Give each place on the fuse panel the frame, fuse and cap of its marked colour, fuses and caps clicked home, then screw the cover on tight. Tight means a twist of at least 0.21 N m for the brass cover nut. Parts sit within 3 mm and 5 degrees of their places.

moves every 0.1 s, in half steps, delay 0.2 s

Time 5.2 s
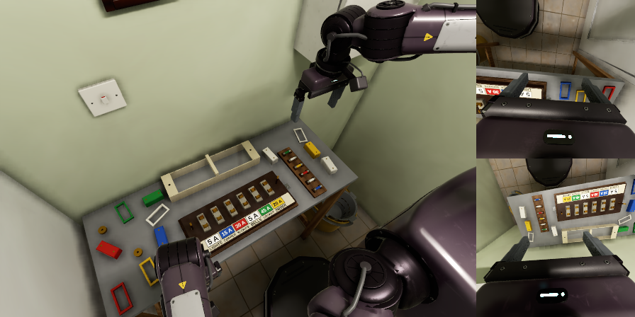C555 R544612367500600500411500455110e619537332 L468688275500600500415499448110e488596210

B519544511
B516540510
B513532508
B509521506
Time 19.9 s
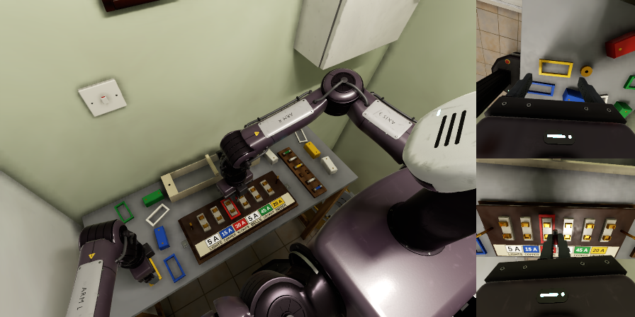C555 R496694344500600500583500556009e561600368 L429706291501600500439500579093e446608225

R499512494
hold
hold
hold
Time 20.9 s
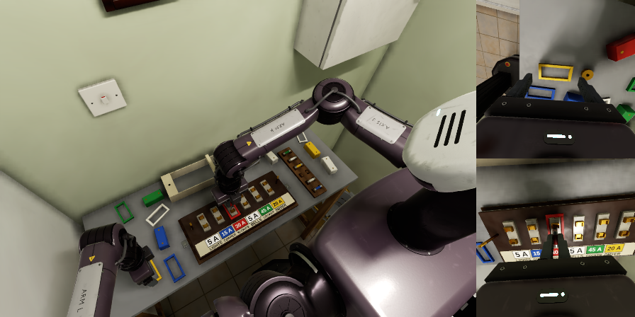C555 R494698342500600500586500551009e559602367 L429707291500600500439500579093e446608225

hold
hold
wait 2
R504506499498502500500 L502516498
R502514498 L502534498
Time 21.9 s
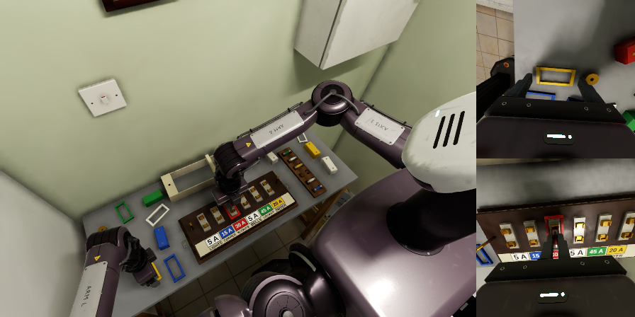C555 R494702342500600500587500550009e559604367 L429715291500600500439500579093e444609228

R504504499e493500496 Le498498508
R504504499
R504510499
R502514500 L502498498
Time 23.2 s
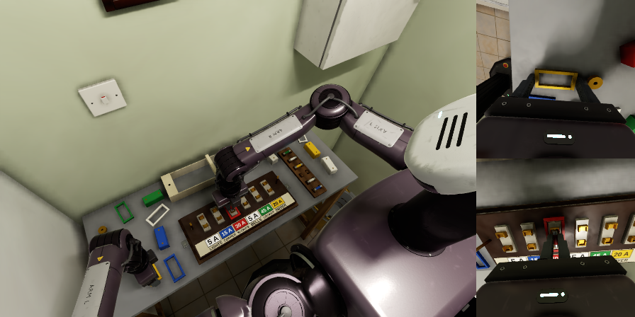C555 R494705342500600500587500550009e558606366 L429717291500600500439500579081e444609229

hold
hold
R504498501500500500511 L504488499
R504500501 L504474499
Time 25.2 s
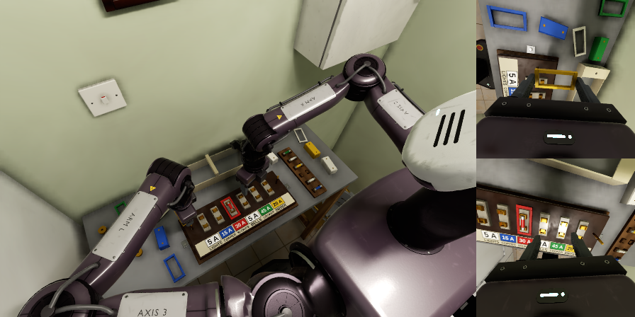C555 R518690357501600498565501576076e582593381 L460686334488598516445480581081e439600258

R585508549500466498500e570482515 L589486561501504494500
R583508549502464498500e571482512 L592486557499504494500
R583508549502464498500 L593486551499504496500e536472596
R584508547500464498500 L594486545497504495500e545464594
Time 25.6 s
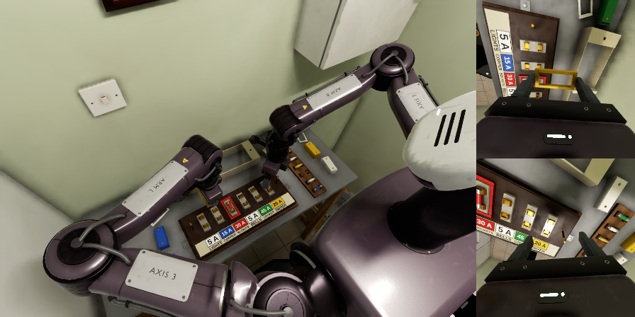C555 R537693369502600500543499590093e599589385 L480684348493598517446482582081e443597279

R584506545500464500500 L601486536493504496500e554462592
R581506542502464500500 L602488529491502496500e567458588
R581508542502464500500e581512495 L603488525489502495500e572462581
R579508542500464500500e586522492 L602486520489504495500e573480576
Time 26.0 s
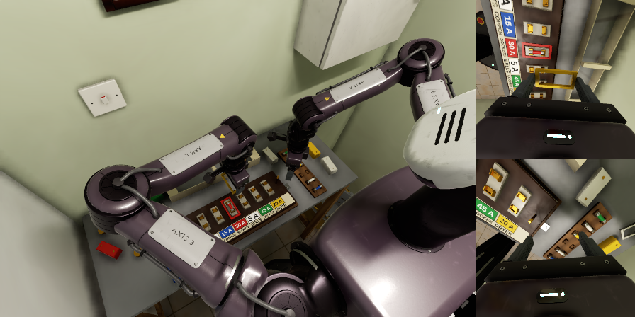C555 R555694380502600501517499599093e617587385 L501681357496599513447487584081e455588299

R579508542500462500500e585528488 L599490518489504495500e575486568
R577506541502462500500e582532481 L587500513488502497500e575486558
R575508541502464500500e577536478 L568512509490502498500e560500544
R569508540500468500500e564528477 L546524504495502497500e540514531
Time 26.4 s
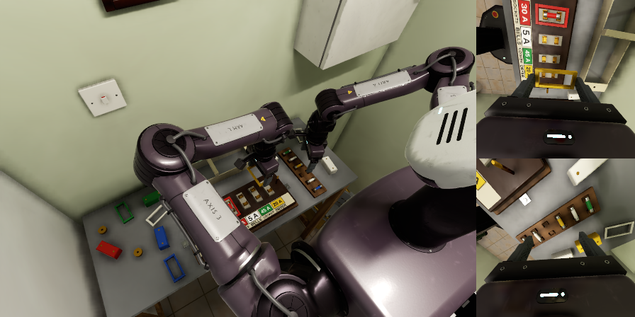C555 R572696390501600502488498599093e637593382 L523680362499600503449497586081e472583314

R554506543500474500500 L522538501e522526523
R535508547500482500500e518512492 L506550499
R514510548500490498500e495518505 L498556498500500500500
R498510549500498498500 L498554498
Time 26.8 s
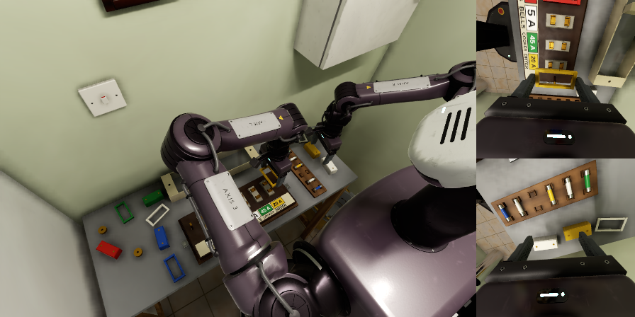C555 R585699400500600502469498595093e648598378 L530688363500600500450500586081e477588320

R487510550500504500500 L498544498
R483510551500506500500 L499534496e501532506
R481510551500506500500 L501522496e497528503
R481510551500506500500 L499512496e503518505
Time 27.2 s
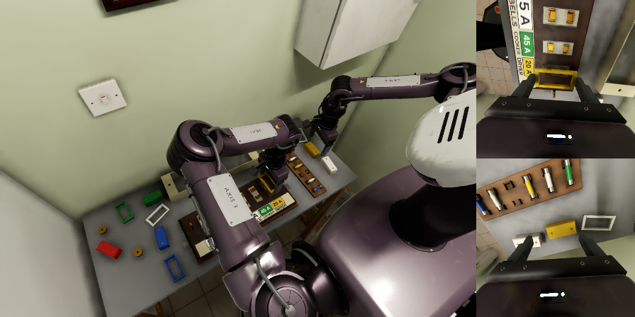C555 R583702412500600501470499595093e642600381 L530698363500600500450500587081e478595322

R481508551500506500500 L498504498e503504503
R483510551500506502500
R483510549500506500500
R483508548502506500500
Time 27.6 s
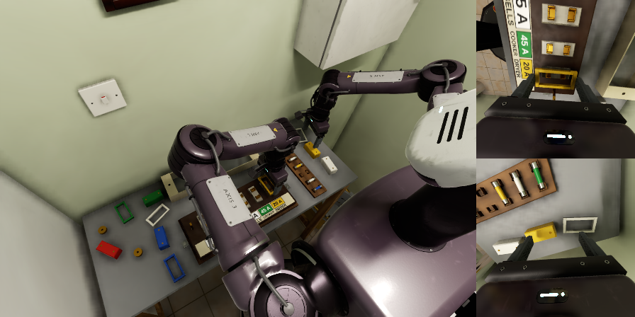C555 R579704424500600500474500597093e633601385 L530700363500600500450500587081e478596322

R485508540502506500500
R487506532500504500500
R491502521500502500500
R495500511
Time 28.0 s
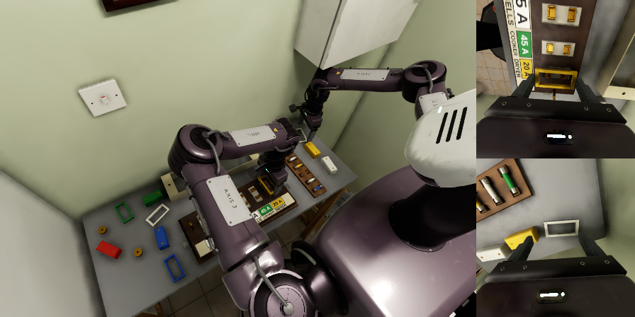C555 R576707434500600500478500598093e624603387 L530700363500600500450500587081e478596322

hold
hold
hold
hold
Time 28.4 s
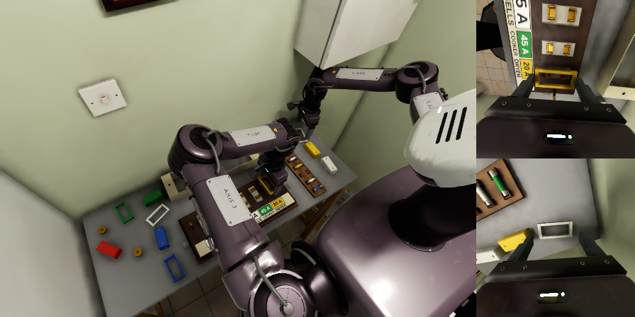C555 R575707436500600500479500598093e622604387 L530700363500600500450500587081e478596322

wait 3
R497498493 L497500495
L495500495
hold
R498496498
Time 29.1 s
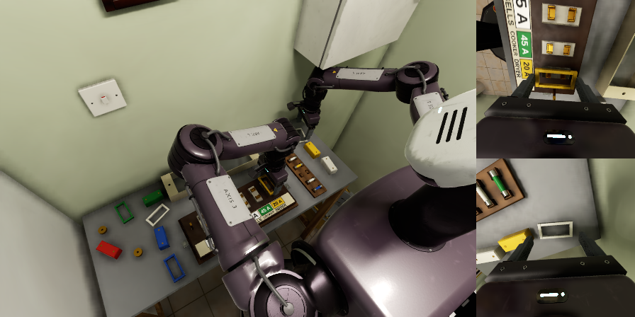C555 R575707435500600500478500598093e622604387 L530700363500600500450500587081e478596322

hold
R499498496
R499512496 L501508496
R500530498 L501518496
R500538498500502500500 L500522498
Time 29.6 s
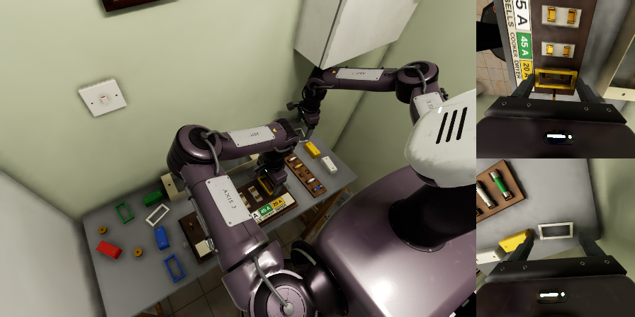C555 R574707435500600500478500598093e622604387 L529701363500600500450500586081e478597322

R498534498 L500522500
R499524496 L500518498
R499514496500500500484 L501516496
R500504498 L501512496
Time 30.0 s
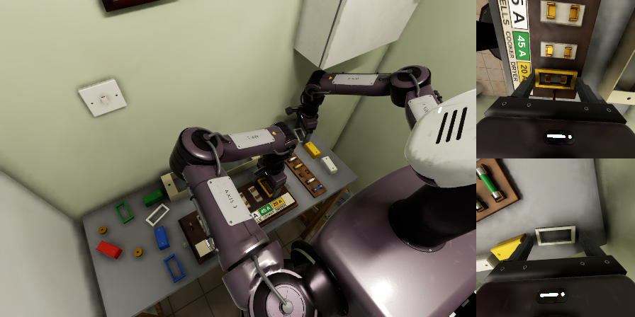C555 R574715435500600500479500598093e620609388 L529706363500600500450500586081e479600323

R501500496 L500506498500500498511
hold
L500504498500500500500
hold
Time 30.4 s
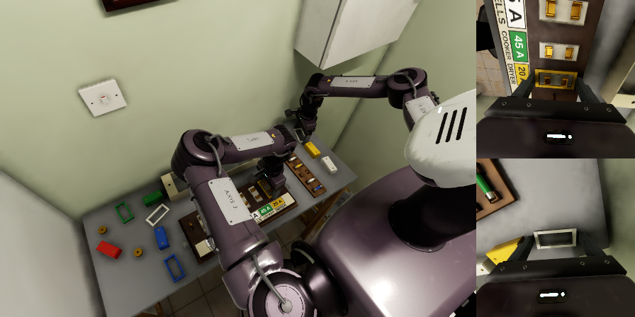C555 R574717435500600500479500598088e619609388 L530708363500600500450500586081e479601323

hold
R500498498500500500495 L498498498
hold
hold
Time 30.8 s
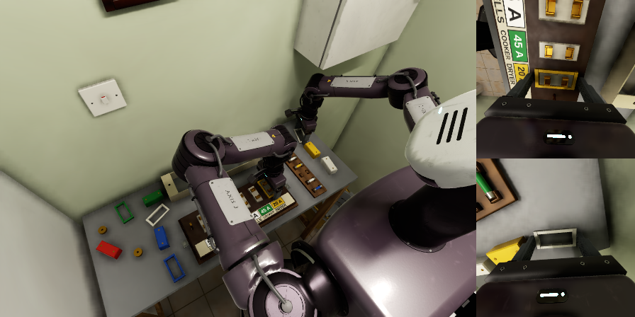C555 R574717435500600500479500598081e619609388 L530708363500600500450500587092e479602323

hold
R492486498505500505500 L498486498
R484474499510500510500 L498470498
R473462492512502513500 L493448496
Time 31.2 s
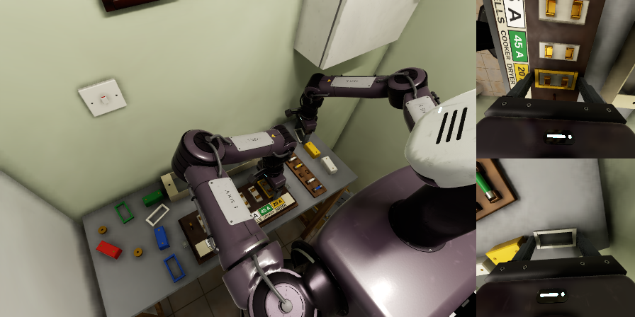C555 R574716435498600501479499598081e621609388 L529707363500600500450500586092e479601323

R460458477510502512500 L483436494
R446462455 L461446493e474462478
R438470437 L441462491
R434476426498502498500 L419482486500498500500
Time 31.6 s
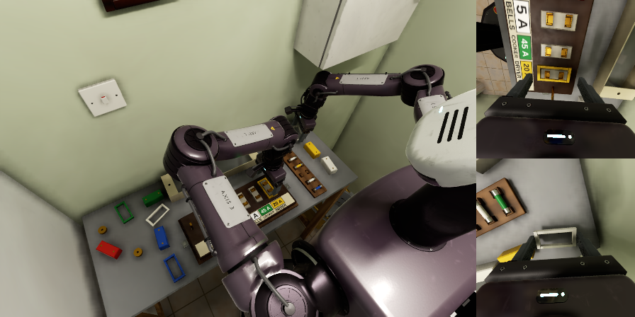C555 R566708431490599507481491598081e627605387 L525695362500600500450500586092e474593319

R433476422497502497500 L404498479
R434476420495500497500e454486506 L401506468500498500500
R436476420497500497500e448486505 L405508459
R436476420497500497500e448496503 L409508447500498500500e447496435
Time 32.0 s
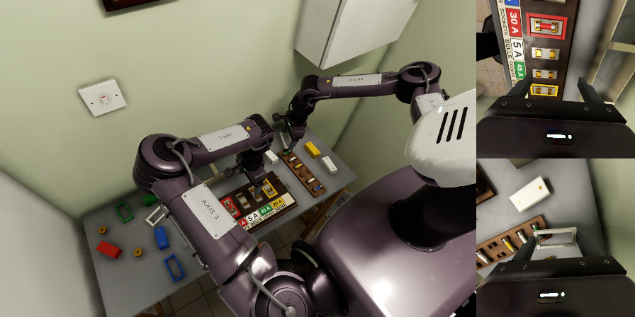C555 R551703414492600505481493598081e620603388 L505694358500600500449500586092e461591308

R438476421497500497500e444500502 L411508438e448494427
R436478420497500497500e434500500 L412508434
R436480420497500497500e435500498 L415510432500498500500
R436484418495498497500e432498493 L419510431e458518413
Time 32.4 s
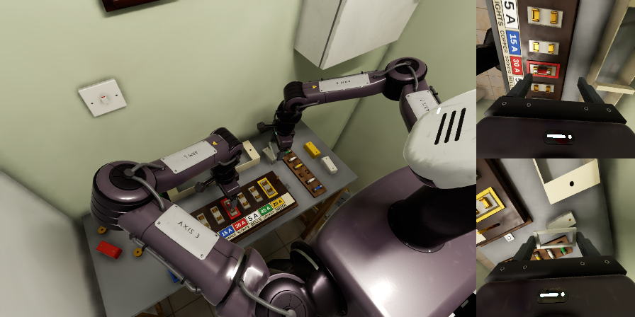C555 R536698397494600503481496598081e609602388 L485696346500600500448500585092e449590292

R439486415495496497500 L425508424500498502500e461532406
R441488415497494497500e426490484 L432508419e467536399
R443492416497492497500e423482479 L436508416500498500500e478534395
R447496417498490498500e424492475 L442506409
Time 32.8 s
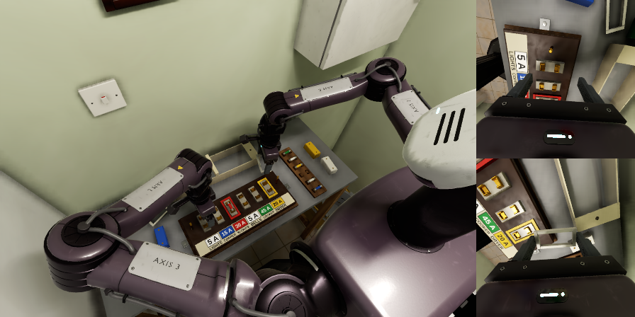C555 R522695379497600500479500598081e594600386 L468698329500600500447500585092e441595269

R450502419498488500500e430504474 L449506407500498502500e498530387
R459508425498484500500 L453508406e508538387
R466512433500480498500 L455508408
R476516441502476498500 L464514422498498500500
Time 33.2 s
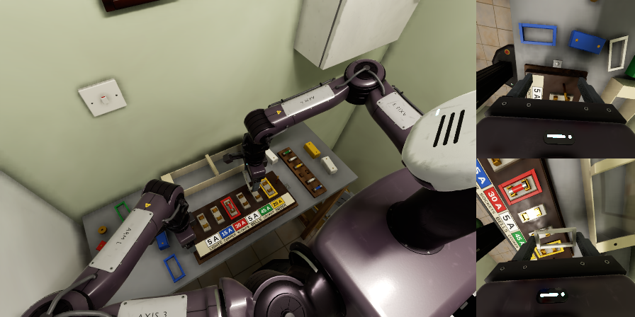C555 R511696361499600498469501595081e578599380 L455700309500600500446500584092e440603242

R484518451502474500500 L473522439
R491514467502478502500 L482526459
R496508481502484500500 L491524477
L498512491
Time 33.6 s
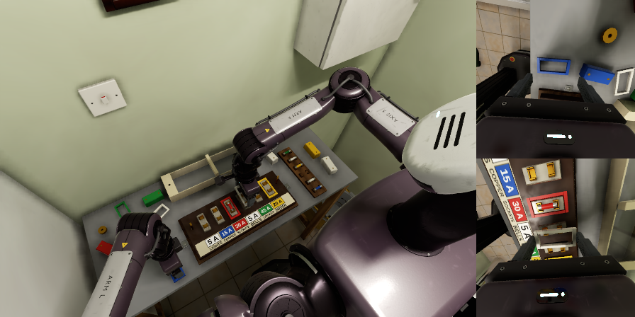C555 R506699350500600500453500588081e570601375 L448705295501600500445501584092e445608227

R502500498 L501502496
hold
hold
hold
hold
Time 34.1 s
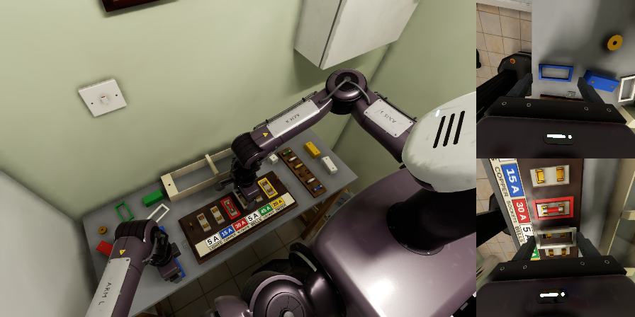C555 R505700349500600500450500587081e569601375 L448707293500600500445501584092e445608226

R504498499
R506500501 L506498501
hold
L504498501
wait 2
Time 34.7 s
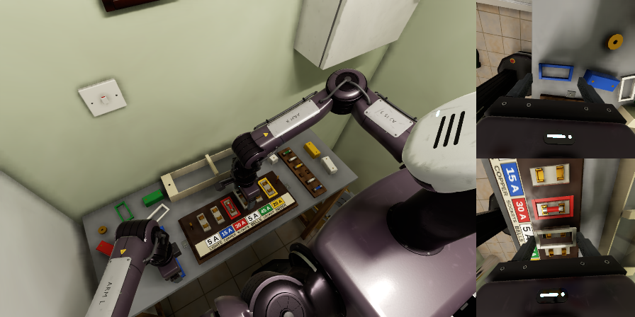C555 R506700349500600500450500587081e569601375 L448707294500600500445501583092e445608227

R502510498 L502516498
R502520498 L504534499
R502524498 L504538499
R502522500 L502532500
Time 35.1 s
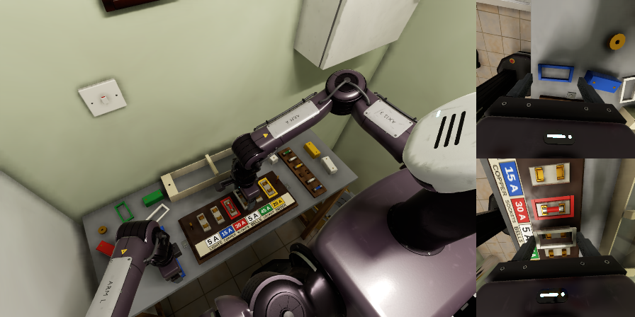C555 R506702349500600500450500587081e568603375 L448711294500600500445501583092e444608228

R502520500 L502522498
R502516498 L502512498502500500485
R503510497 L502504498
R502504498500500500511
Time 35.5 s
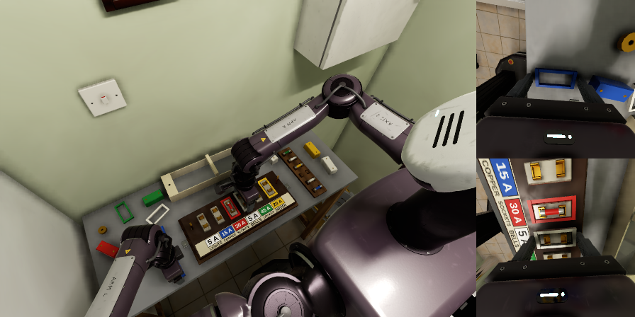C555 R506707349500600500450500587081e568605374 L448717294500600500445500583092e443608231

hold
R504500501
hold
hold
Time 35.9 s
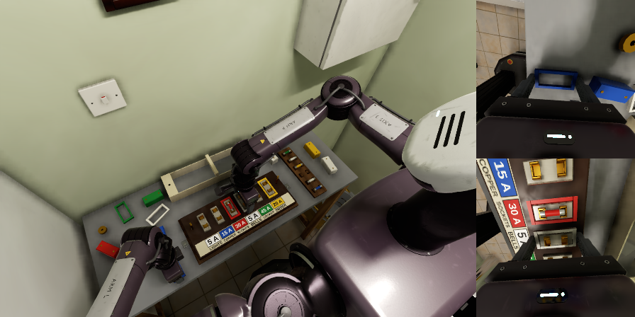C555 R506708349500600500450500587092e567606374 L448717294500600500445500583081e444609230

R502498498 L502498500500500502495
hold
hold
hold
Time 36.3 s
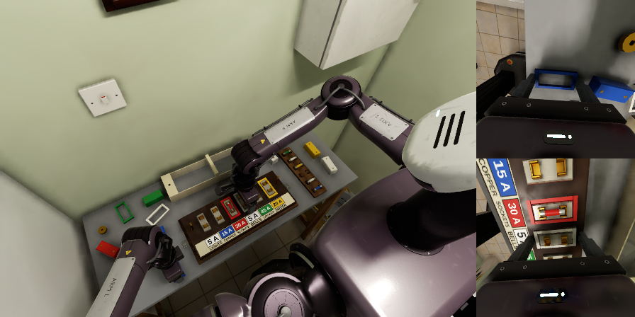C555 R506708349500600500450500587092e567606374 L448717294500600500445500583081e443608231

R502488498 L502490498
R502474498 L502476498
R504454499 L504456499
R504436499 L506440501
R507424504e512440501 L509428506
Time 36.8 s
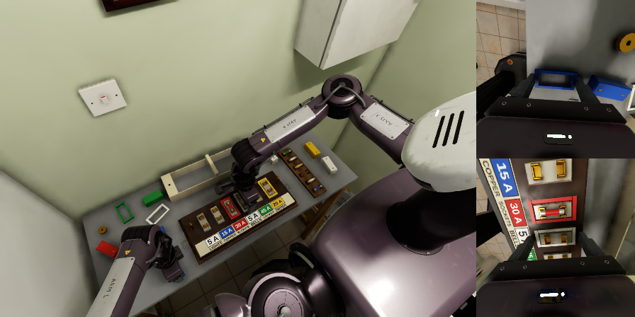C555 R506704349500600500450500587092e568603375 L448713294500600500445500583081e444608228

R514424509500500500460e516432500 L517426516
R528440522500500500460 L530434531
R543464538500500500460 L543446548498502500500
R557488556 L554456563e473482576
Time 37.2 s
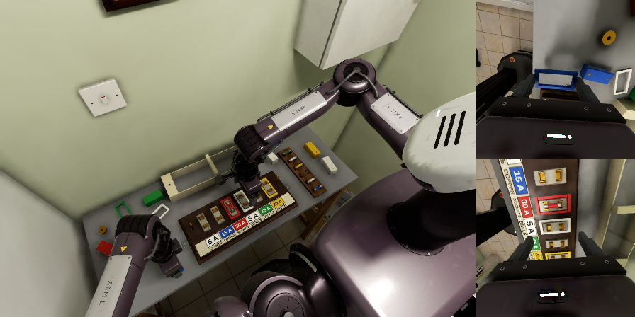C555 R507688350500600500450500587092e574591376 L451698297500600500445499583081e444607228

R569504568498500500460 L560462571500504500500e478482589
R576512572498500500460 L566466572e482470592
R579514571500500500466 L566464574502504498500e494450603
R581518567 L566464572500504498500e505432608
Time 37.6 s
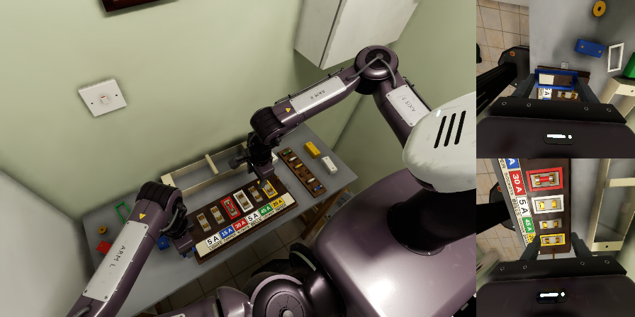C555 R520687364500600499450500587048e590589383 L462689311500600500447500585081e440601247

R582520565 L562466571e516438606
R585522560 L555476565500502500500e519458592
R586524554 L547488555
R589528544 L537504539502502500500
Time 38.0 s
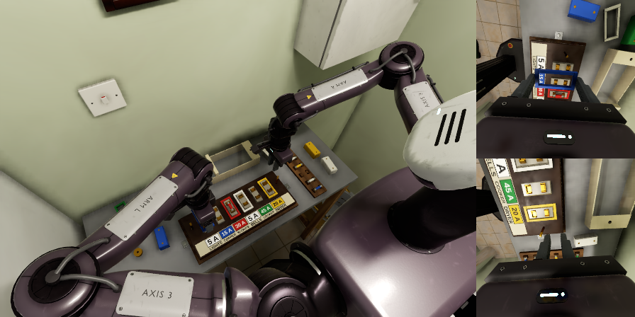C555 R538691379500600500450500587020e608590386 L476681327500600500448500586081e442589269

R586532535 L525522524
R574536525 L512538511
R562540516 L502548502
R541538509 L498552500
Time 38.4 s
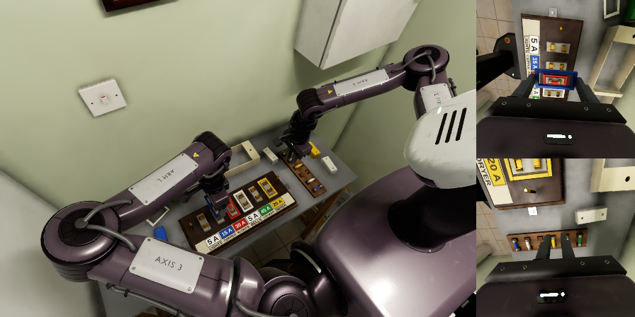C555 R557698389500600499450500587020e624594386 L483684336500600500449500586081e444590279

R521530505e514528501 L498550498
R510516500e506520501 L500542498
R504504499e496508501 L500532498
Re498506502 L501520496
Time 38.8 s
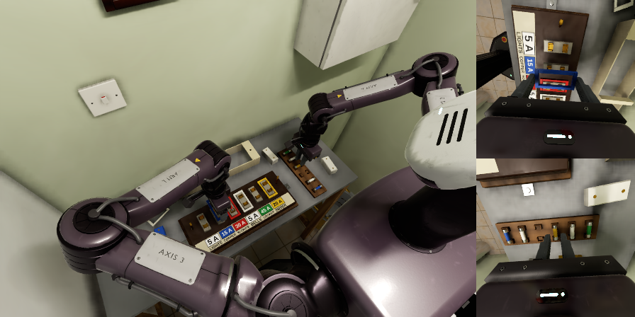C555 R565706391500600499450500587020e629598386 L483696336500600500449500586081e444595282

L501510496
L500504498
hold
hold
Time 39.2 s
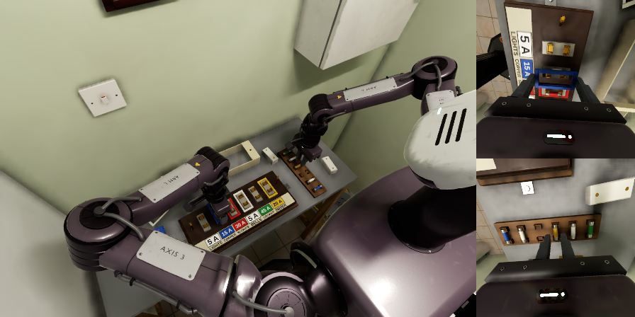C555 R565706391500600500450500587020e629599386 L483700336500600500450500586081e444597283

hold
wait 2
R499498496 L501500496
L499500496
hold
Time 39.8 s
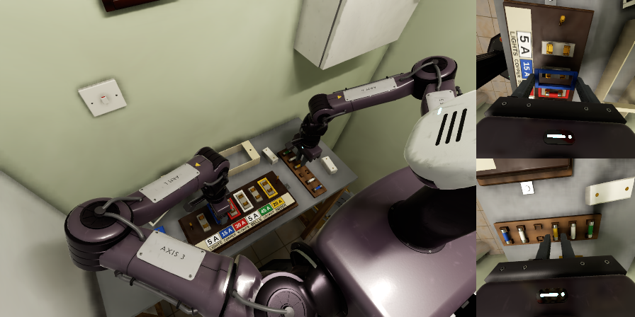C555 R565706391500600500450500587020e629599386 L483700336500600500449500586081e444597283

L500498498
hold
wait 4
R500510498 L500510498500502500500
R500522498 L500522498
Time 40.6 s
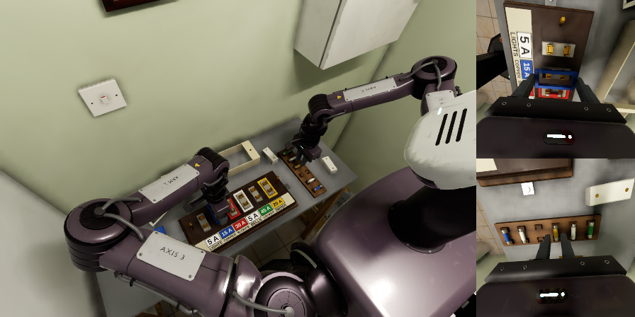C555 R565706391500600500450500587020e629599386 L483700336500600500449500586081e444597282

R502526498 L500526498
R502524498 L500524498
R500518498e493520503 L500520498
R500512498e498522502 L500514498
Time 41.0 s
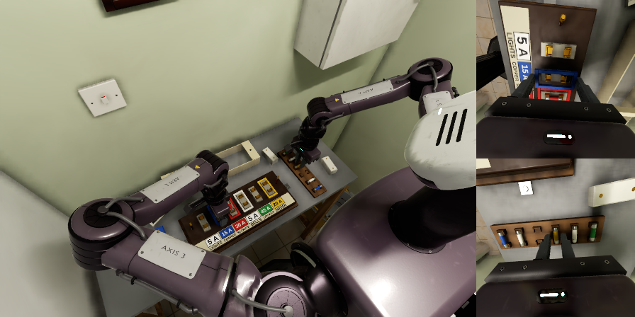C555 R565710391500600500450500587020e628602386 L483705336500600500450500587081e444600284

R502506498e502514500 L503510497
R500502498 L502506498500500500511
hold
hold
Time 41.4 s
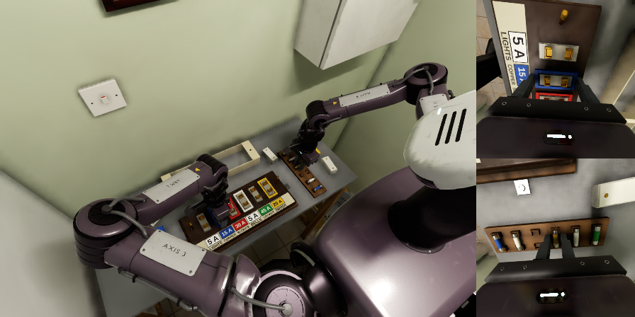C555 R565713391500600500450500587020e628605386 L483708336500600500450500587081e444601285

hold
hold
hold
R500500498500500500480
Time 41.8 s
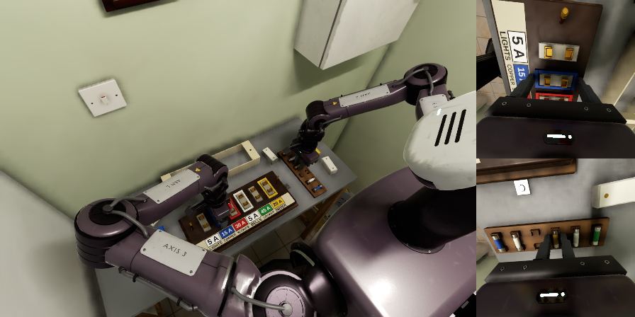C555 R565713391500600500450500587020e628605386 L483708336500600500450500587092e444601285

hold
R502498498
hold
hold
hold
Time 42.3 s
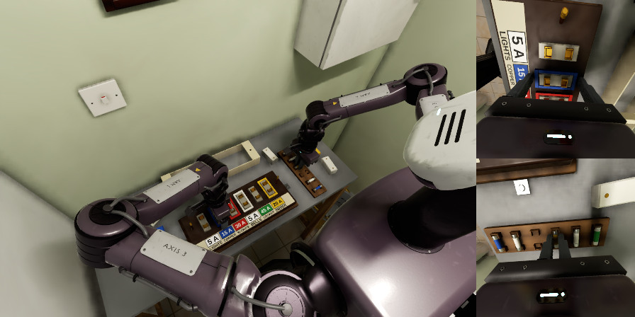C555 R565713391500600500450500587009e628605386 L483708336500600500450500587092e444601285

hold
hold
R500486498 L501490496
R500470498 L501476496
R498452500 L500456498
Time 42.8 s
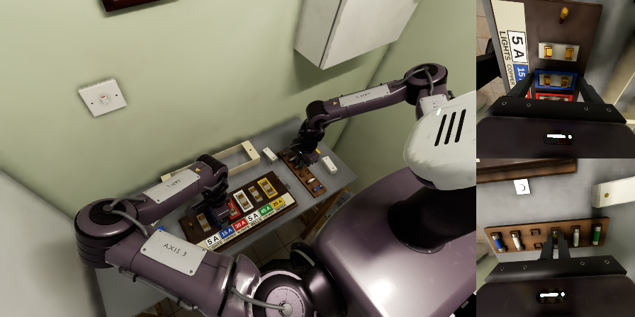C555 R565712391500600500450500587009e628604386 L483708336500600500450500587092e444601284

R493438503502504500500 L498440498
R482440506500512500500 L492434498500504500500
R473454512500518498500 L482440498498510502460
R461470520500526498500 L465456501497516503460
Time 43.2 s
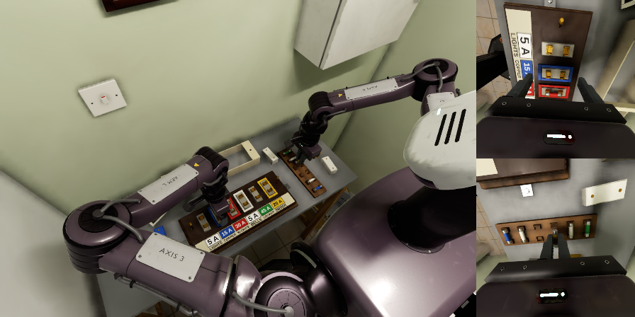C555 R563701392499600500454500589009e630599385 L482696335500600500451500587092e443596280

R449484526500532500500 L450476503497522505460
R445494527500534500500 L436496502496528507500e500486492
R443496526500534500500 L428508503498532510464
R445494527502534500500 L426512502498534510500
